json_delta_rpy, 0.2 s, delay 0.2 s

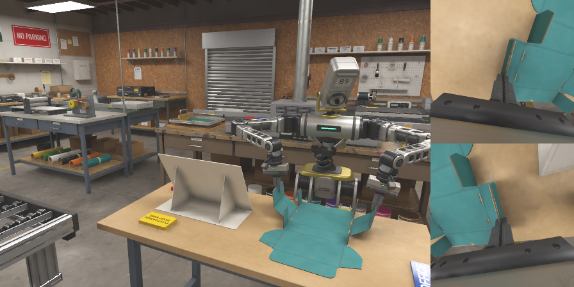R 435 -176 107, 2 16 -99, -8 -98 -16, 2. L 469 223 108, -1 -16 -99, -8 -98 16, 2. Base. Camera 1745 99 638, -89 -40 -23, -41 91 0

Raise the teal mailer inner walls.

{"right": {"position": {"x": 0.1, "y": -0.3, "z": 0.3}, "grip": 0.38}, "left": {"grip": 0.28}}
